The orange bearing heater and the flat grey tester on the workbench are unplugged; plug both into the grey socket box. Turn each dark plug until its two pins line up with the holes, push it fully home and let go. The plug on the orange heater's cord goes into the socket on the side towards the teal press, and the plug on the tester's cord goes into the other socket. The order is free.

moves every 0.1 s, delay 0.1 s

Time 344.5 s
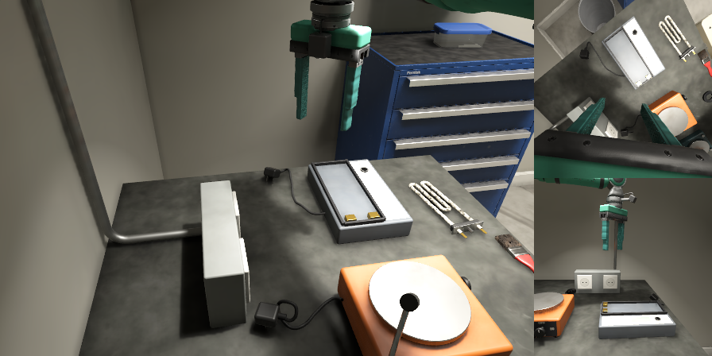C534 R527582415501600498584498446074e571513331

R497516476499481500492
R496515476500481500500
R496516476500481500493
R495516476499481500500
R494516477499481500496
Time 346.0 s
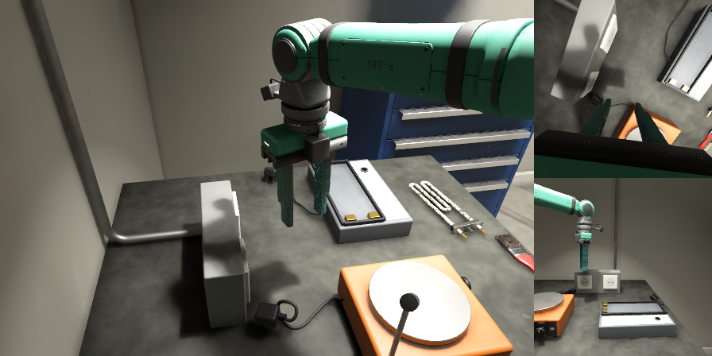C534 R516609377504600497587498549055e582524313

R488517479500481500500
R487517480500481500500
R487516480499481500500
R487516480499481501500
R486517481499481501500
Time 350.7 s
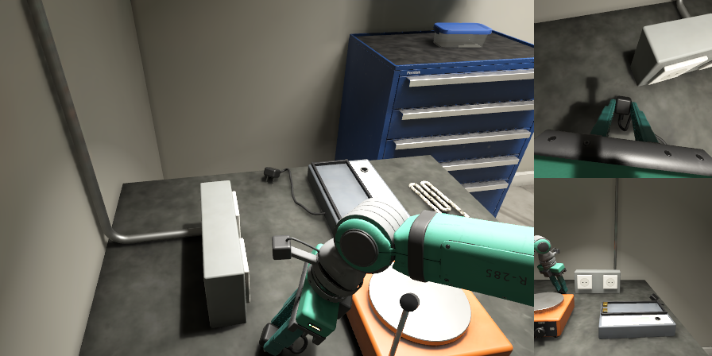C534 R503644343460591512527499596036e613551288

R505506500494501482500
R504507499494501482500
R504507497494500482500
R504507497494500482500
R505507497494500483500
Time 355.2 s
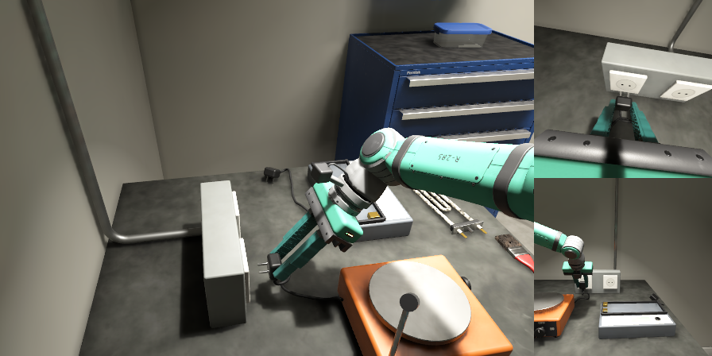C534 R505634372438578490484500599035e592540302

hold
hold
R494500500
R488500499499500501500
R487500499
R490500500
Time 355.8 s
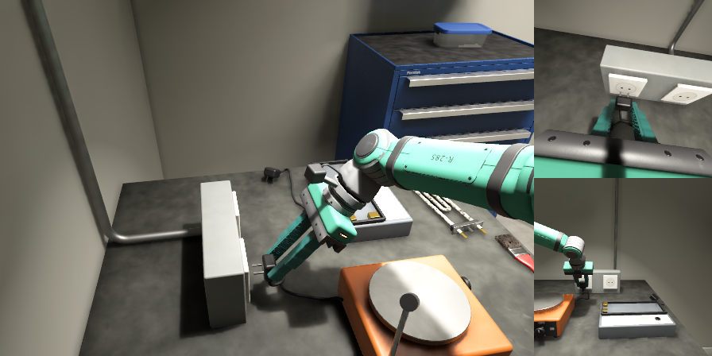C534 R501634372437577489484501599035e591540303

R489500499
R488500498e495497504
R487501497
R483501497
R483503497
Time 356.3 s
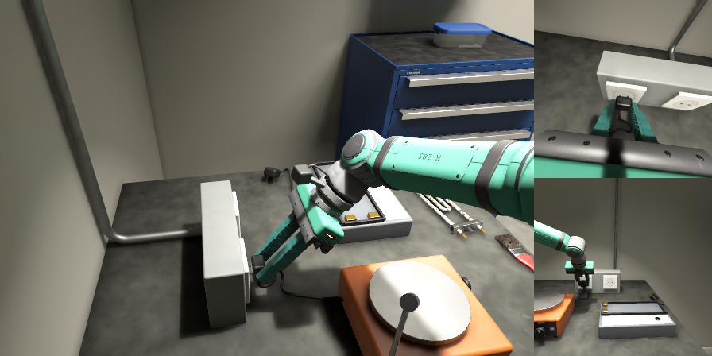C534 R496634371438578490484500599035e589540304

R483504496
R483504496
hold
R492502498
R499500499
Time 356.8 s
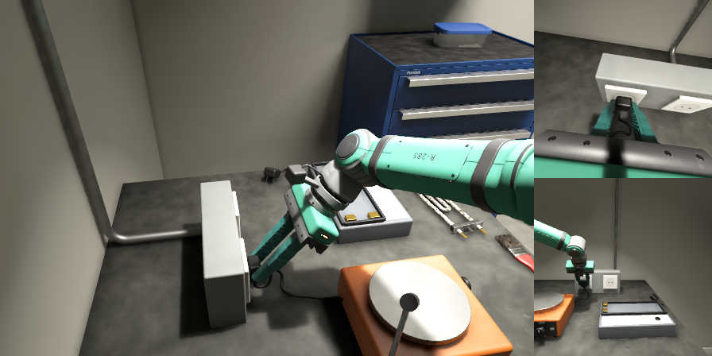C534 R495634371438578489484500599035e588540305

R500500500
R500499499
hold
R501499502
R501499501500500500517
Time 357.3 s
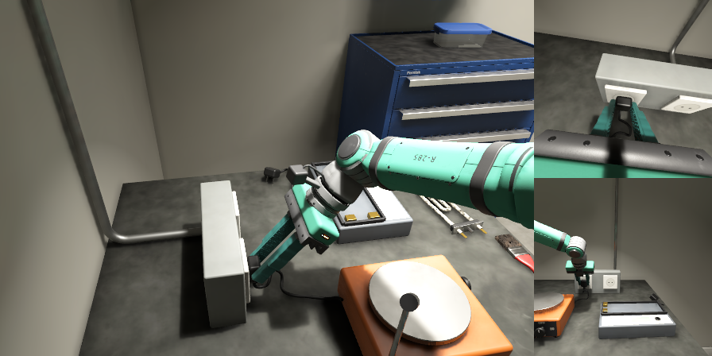C534 R495634371438577489484501599035e589540305

R501499500
hold
hold
R500499501
R505493504
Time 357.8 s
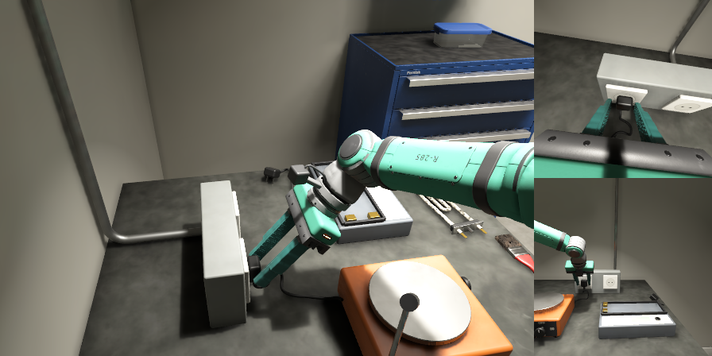C534 R496634371438577489483501599052e589540305

R511485507501499499500e500487500
R517478515503495496500e495481504
R521475526505491492500
R519476537507489490500
R515480544507488489500
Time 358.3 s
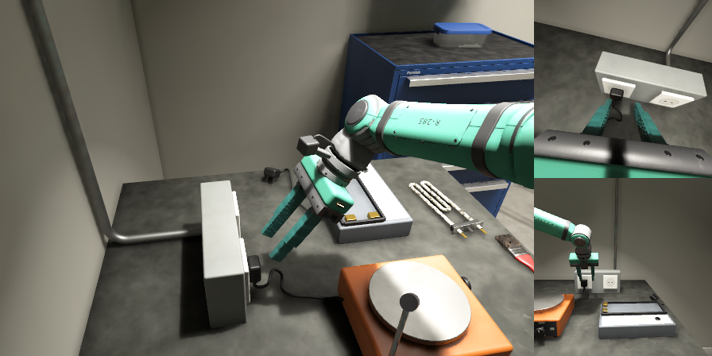C534 R503624379445582488474497597052e587534307

R510485549507488489500e471495534
R506489551507488489500e470498537
R503493552507488489500e471503539
R502496553508488489503
R500499553508488489500
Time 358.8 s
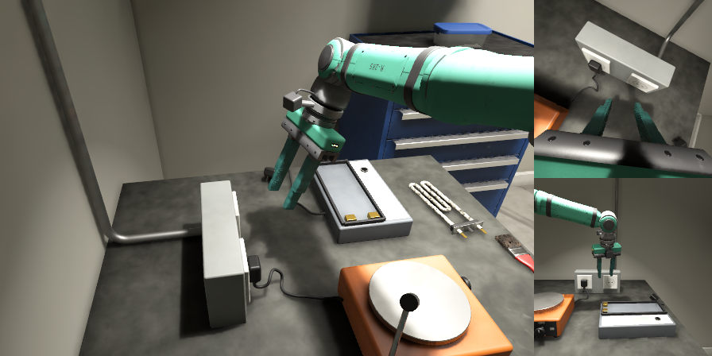C534 R507617407465593490452492587052e572532325

R499500553507488490500
R497502553507488490500
R496504553508488490500
R496506553508488490500
R496509553508489490500
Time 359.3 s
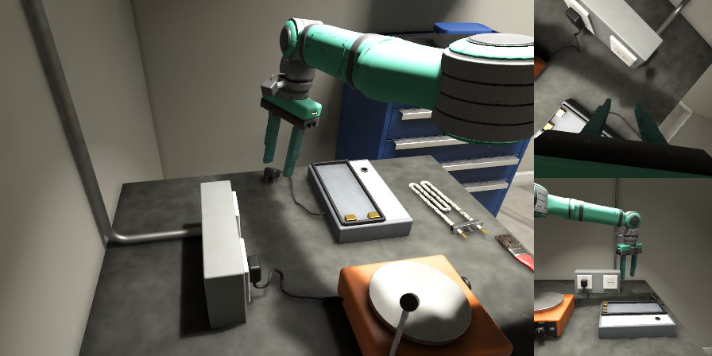C534 R507618436486599498432492573055e561539349

R494511552508489490500
R494514550507488490500
R495518546507489491500
R496521539507490492500
R497520526505492494500
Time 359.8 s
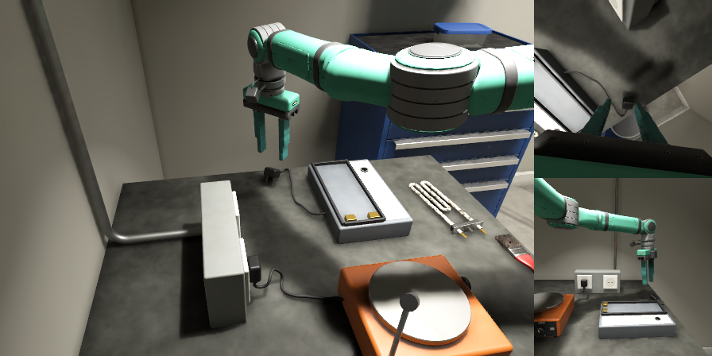C534 R504626462505599510417499556055e556548374

R499517514503495497500
R500510505502497499500
hold
hold
R500506501
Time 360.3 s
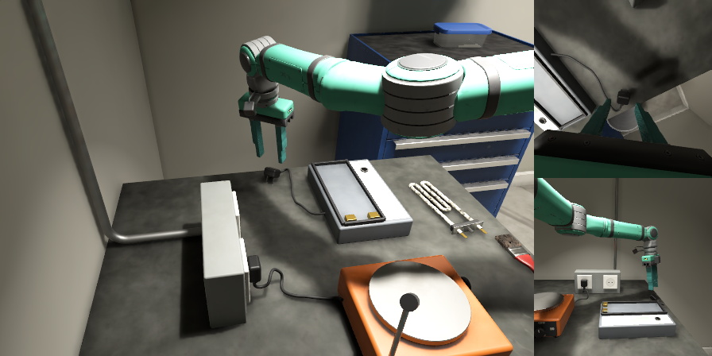C534 R504632468509599514413501549055e556554382

R500513502501501500500
R501519503
R501521503501500501500
R501520504
R501517503
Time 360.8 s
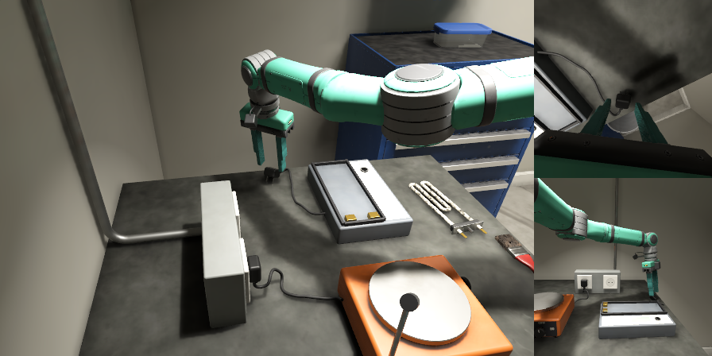C534 R504641470509598516413500550055e557558383

R501511502
R500507501
R500504501
hold
hold
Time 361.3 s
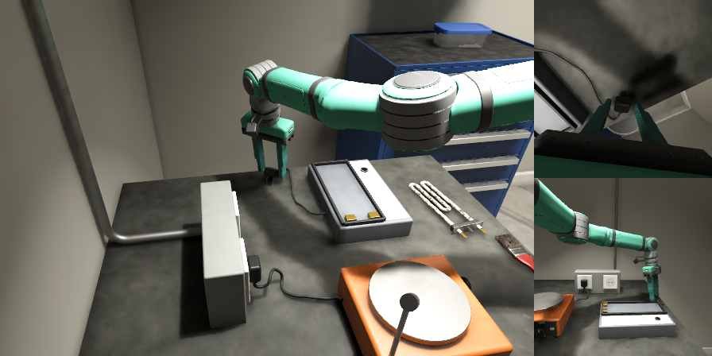C534 R505646471509598516413500550055e557561384

R500500499500500500460
R500500499500500500460
R500500500500500500460
R500500500500500500490
R500500500500500500490
R500500500500500500490
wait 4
R500489498
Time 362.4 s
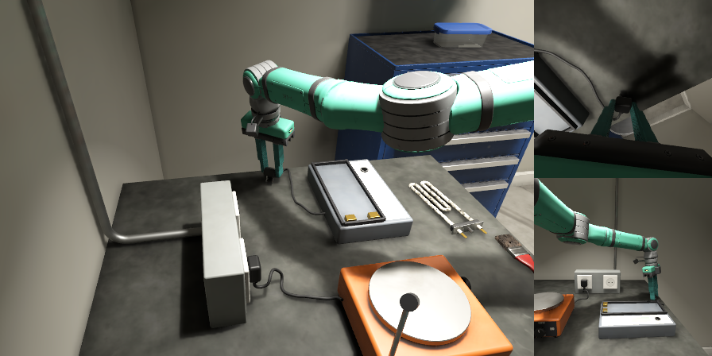C534 R505646470509598516413500550035e557561384

R499477495500501500500
R498467488498506501500
R498463481496511502500
R497466474494513504500
R497473469492514506500
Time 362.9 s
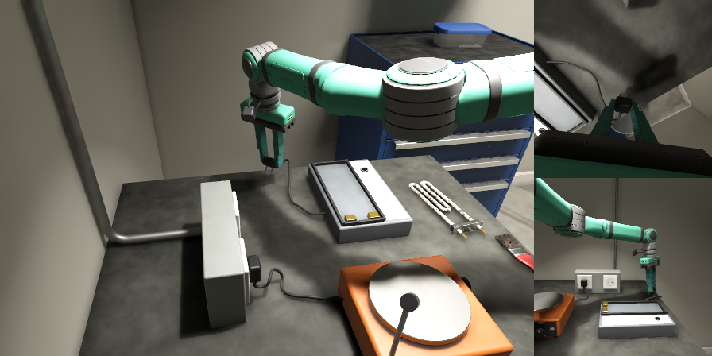C534 R504633466508599512418499557035e556553379

R498481470491515507500
R498486471491515508500
R498490471491514509500
R498492471491513509500
R497494471491513509500e503489479
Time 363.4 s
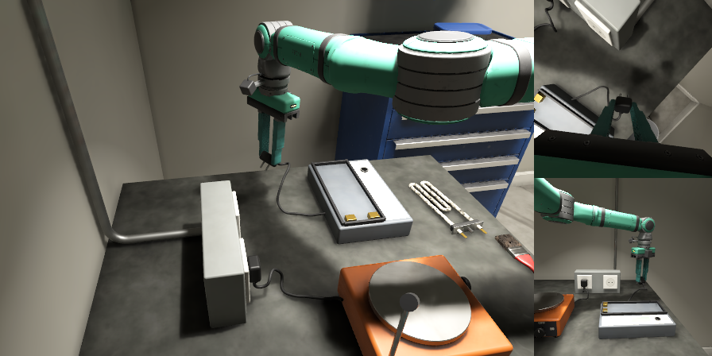C534 R502623450494600497436499577035e556542369

R498496470491513510500
R497498468492512512500
R497500467493512512500
R497502467493512512500
R497504468494512513500
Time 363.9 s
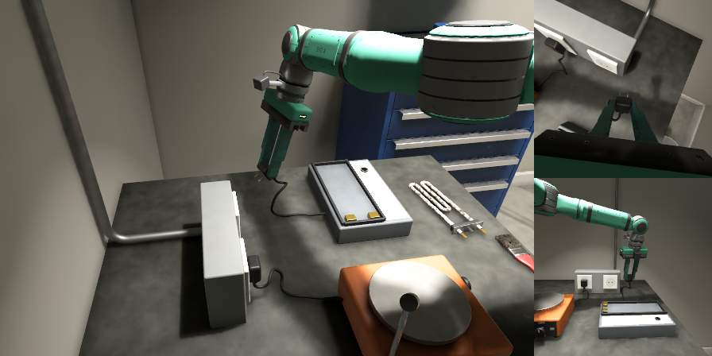C534 R501621433472595487457500590035e559536355

R497506470495512514500
R497508470495511514500
R497511473495510514500
R496514475495508515500
R496517480496506516500
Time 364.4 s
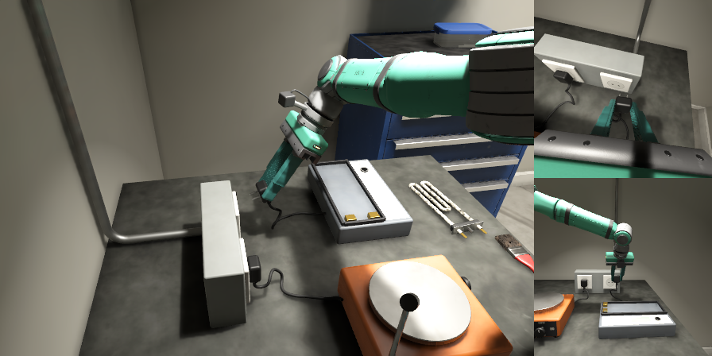C534 R499625416445583487477500597035e565535338

R497518485497504516500
R498515491498502513500
R499511496498500509500
R500507499
R499503499499500502500
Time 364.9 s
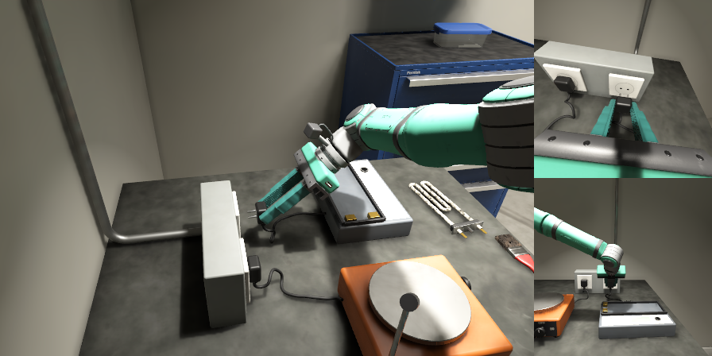C534 R498633410426566488484500599035e568544333

R499501499
hold
hold
R494501499e499497501
R489501497500500499500e499496501
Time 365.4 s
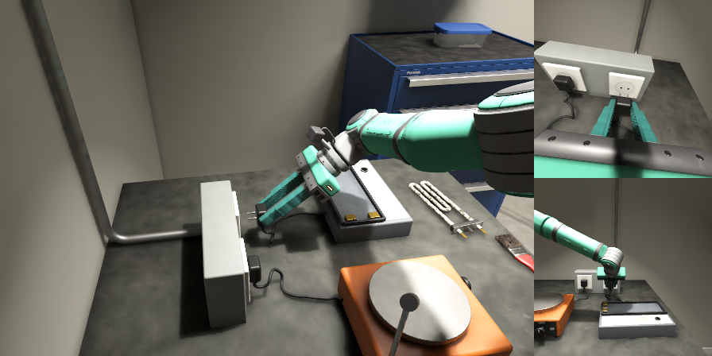C534 R497634409425565487484500599035e568545333

R488500497e500497500
R489500498e500498500
R489500498500500500500e499499501
R488500497e499499501
R485501497e499500502
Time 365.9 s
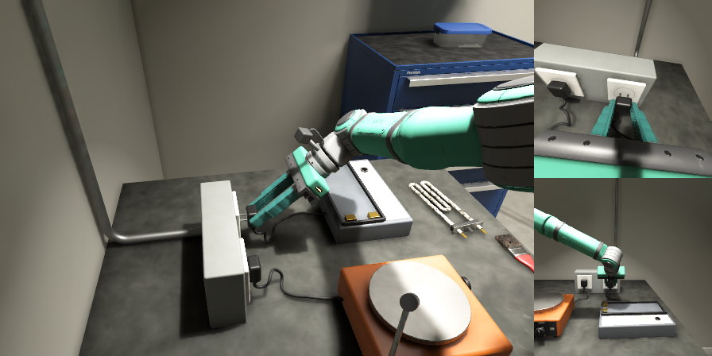C534 R492634409425566488484500599035e567544334

R484502497e499501502
R484504496e499501503
R481505496
hold
R486504497
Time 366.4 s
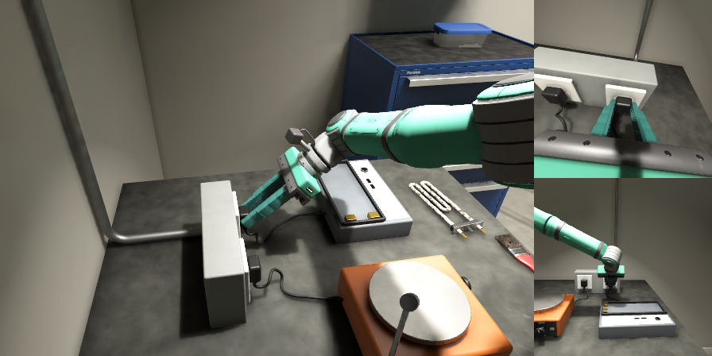C534 R488634408426566488484500599035e567543335

R493502499
R499500499
R501500498
hold
R501500499
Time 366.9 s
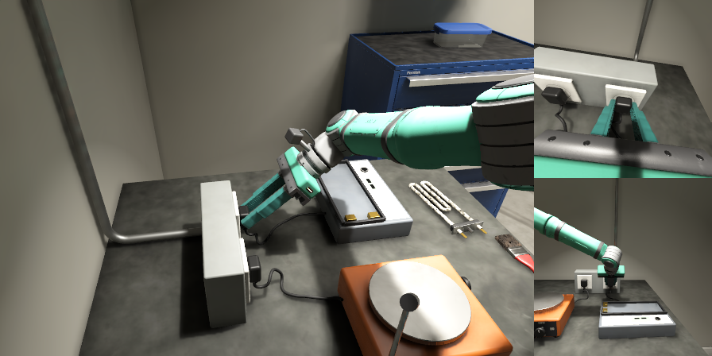C534 R488634408426566488484500599035e567544334

hold
R501500499500500501521
hold
hold
R500500500500500500500
R501499500
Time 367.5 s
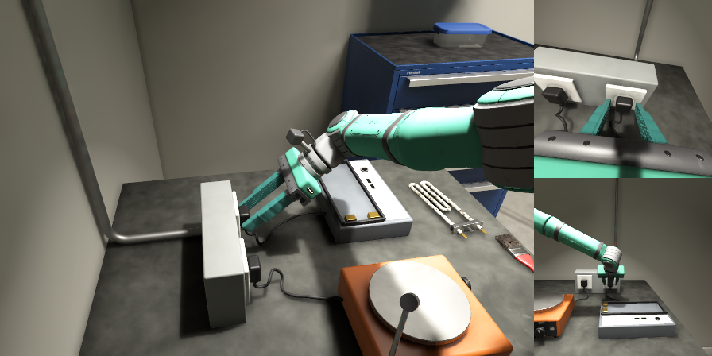C534 R488634408425565488484500599056e567544334

R508492501
R516485503e501488497
R522474504e502481496
R525466505e503477494
R523461504e504474494
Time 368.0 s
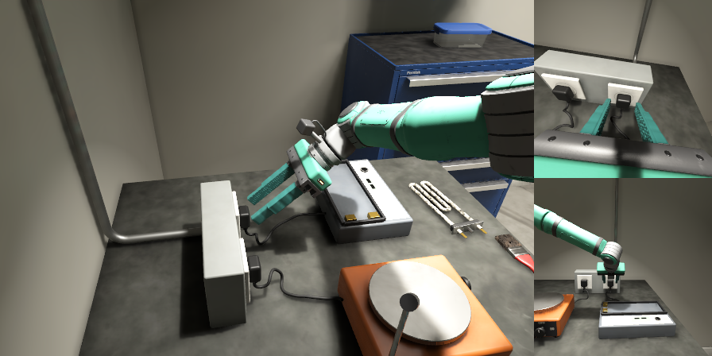C534 R494628409425565488484500599056e568539332

R519461503e504473496
R514468502e503478497
R509478502e502485498
R504489501
hold
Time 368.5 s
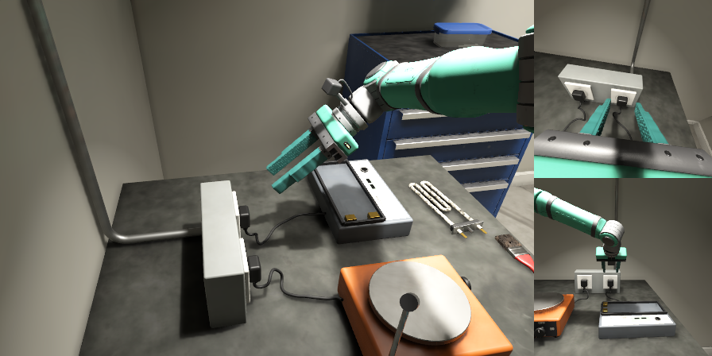C534 R504610410425565488484500599056e570527330

R500500500
hold
R500500500
hold
hold
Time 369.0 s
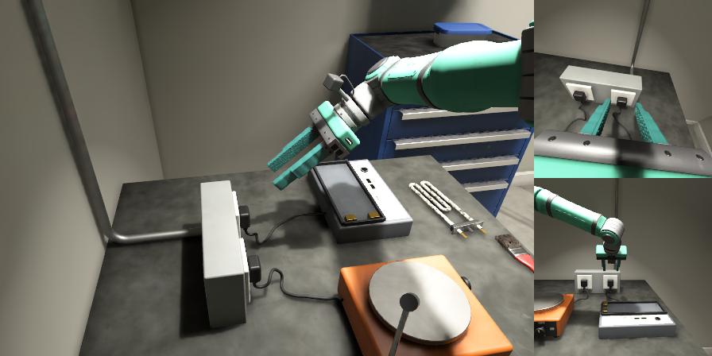C534 R504609410425565488484500599056e570527330

hold
hold
hold
hold
hold
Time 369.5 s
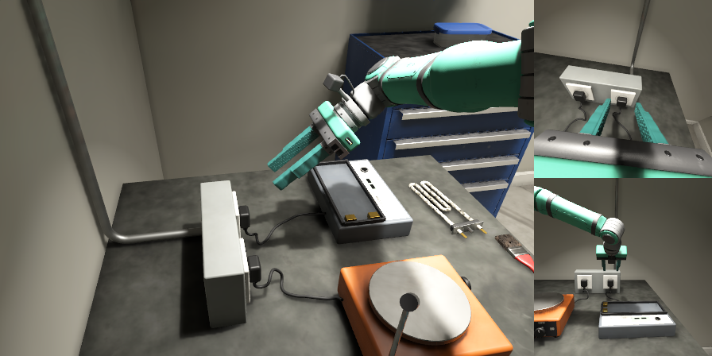C534 R504609410425565488484500599056e570527330

done
